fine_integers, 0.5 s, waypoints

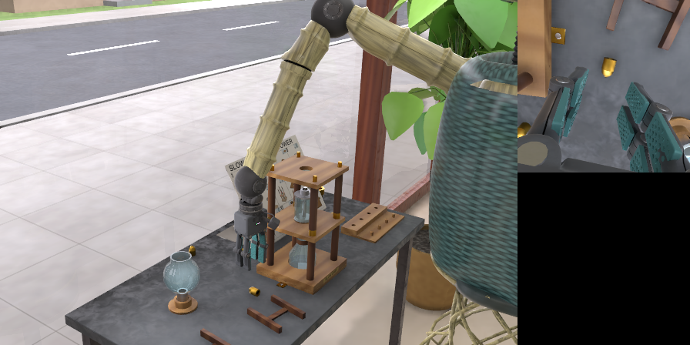R 647 99 110, -1 -1 -100, 22 98 -1, 46. Base. Camera -118 1305 919, 49 -79 -36, -85 -53 1
64684,9929,11031,-3424,-31176,90,4583,0,0,0

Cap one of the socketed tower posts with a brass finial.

64729,10256,1961,-3065,-31210,97,4584,-4,0,-4
